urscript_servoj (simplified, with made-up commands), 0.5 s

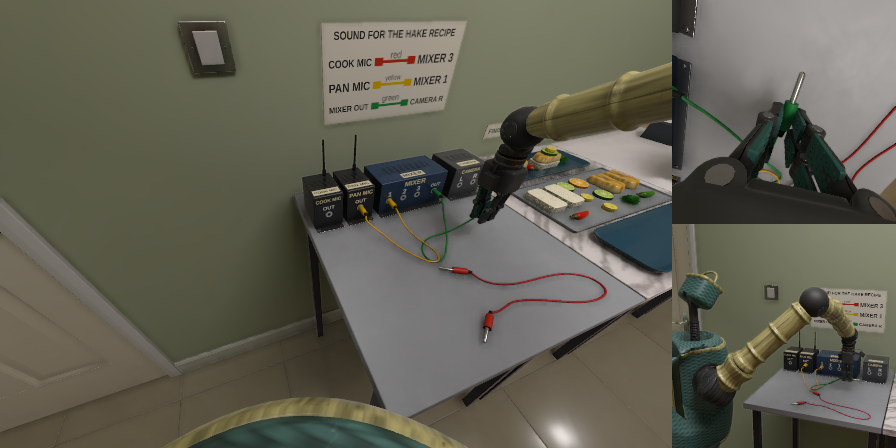R joints 138 21 29 97 -41 -59 81, 778 -168 81, -1 0 -100, -72 -70 0, 14. Torso joints 631. Camera 130 28 504, 72 26 -65, 34 -94 0
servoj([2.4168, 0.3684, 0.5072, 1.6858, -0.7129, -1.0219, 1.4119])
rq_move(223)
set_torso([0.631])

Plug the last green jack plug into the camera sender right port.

servoj([2.2797, 0.4446, 0.6427, 1.5033, -0.8390, -1.1592, 0.7330])
rq_move(255)
